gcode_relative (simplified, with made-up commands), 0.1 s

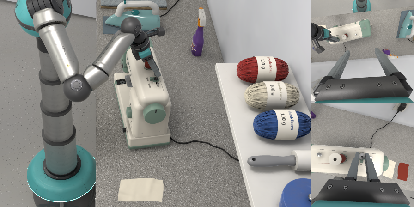R 402 -223 328, 45 5 -89, 13 -99 1, 18. L 400 -26 571, 0 0 -100, 0 100 0, 80. Camera 197 -1517 1472, 11 70 -71, 99 -8 8

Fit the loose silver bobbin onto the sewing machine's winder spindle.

T1 G91 G1 X-0.4 Y-0.3 Z-0.5 A0.0 B0.0 C0.0 S0.0
